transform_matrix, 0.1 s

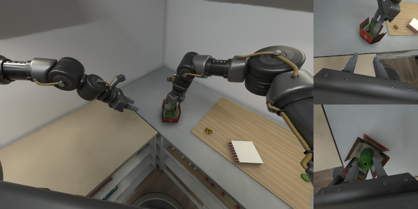R 614 -8 915, 12 17 -98, 79 -61 -1, 42. L 506 181 999, 38 -51 -77, -80 -60 0, 45. Base. Camera 130 13 1424, 68 10 -73, 14 -99 0
right matrix: 0.602 0.790 0.117 0.614 0.772 -0.613 0.168 -0.008 0.204 -0.011 -0.979 0.915; gripper: 0.042
left matrix: 0.456 -0.803 0.384 0.506 -0.616 -0.596 -0.515 0.181 0.642 -0.002 -0.766 0.999; gripper: 0.045
base: 0.000 0.000 0.000

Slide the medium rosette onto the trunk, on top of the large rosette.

right matrix: 0.602 0.789 0.121 0.617 0.771 -0.614 0.168 -0.004 0.207 -0.008 -0.978 0.901; gripper: 0.039
left matrix: 0.455 -0.803 0.384 0.505 -0.616 -0.596 -0.515 0.180 0.642 -0.002 -0.766 0.999
